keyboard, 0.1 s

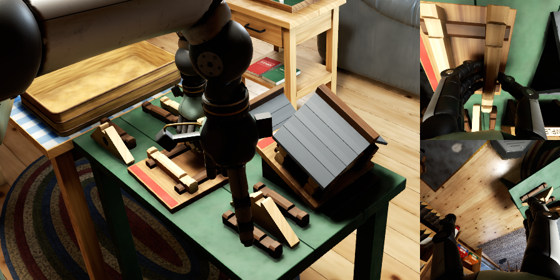R -16 520 601, 0 100 0, -16 0 99, 126, tips 0 -75 145, 23 74 147, 0 74 147, -23 74 147. L -103 803 1165, 0 100 0, 81 0 58, 21, tips 0 20 144, 23 -18 147, 0 -19 147, -23 -19 146. Base. Camera 1680, -6 57 82, 99 10 0

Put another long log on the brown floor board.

L> f2 w1 x15
